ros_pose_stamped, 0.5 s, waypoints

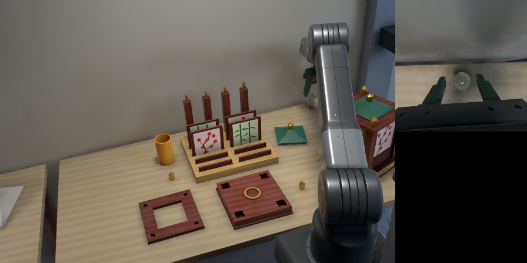R 763 -350 74, 34 0 -94, 0 -100 0, 59. Camera -479 452 899, 80 -20 -56, -31 -95 -10
pose: {position: {x: 0.7628, y: -0.3503, z: 0.0739}, orientation: {x: -0.985, y: 0.002, z: -0.173, w: 0.002}}
gripper: {position: 0.0588}

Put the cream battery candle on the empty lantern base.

pose: {position: {x: 0.7628, y: -0.3503, z: 0.0381}, orientation: {x: -0.985, y: 0.002, z: -0.173, w: 0.001}}
